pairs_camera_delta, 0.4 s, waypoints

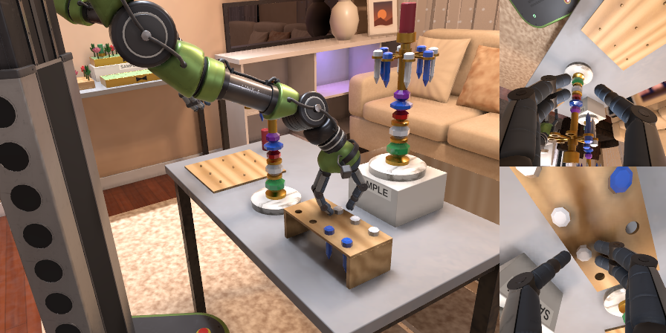R 200 87 923, 9 92 39, -99 11 -5, 31, tips 0 -25 145, 12 23 146, -12 24 146. L -133 -179 1147, 38 90 22, 42 -38 82, 31, tips 0 25 145, 12 -24 147, -12 -24 147. Base. Camera 538, -7 -92 -39

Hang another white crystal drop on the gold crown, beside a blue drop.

R: position x=+0 y=+0 z=+0 rotation rx=+0.1 ry=+0.6 rz=+0.3 grip=-9 thumb thumb_x=+0 thumb_y=+4 thumb_z=+0 index index_x=+0 index_y=-6 index_z=+0 middle middle_x=+0 middle_y=-5 middle_z=+0 | L: position x=+0 y=+0 z=+1 grip=-1 thumb thumb_x=+0 thumb_y=+0 thumb_z=+0 index index_x=+0 index_y=+0 index_z=+0 middle middle_x=+0 middle_y=+0 middle_z=+0 | base forward=+1 left=+1 turn_left=+0.0
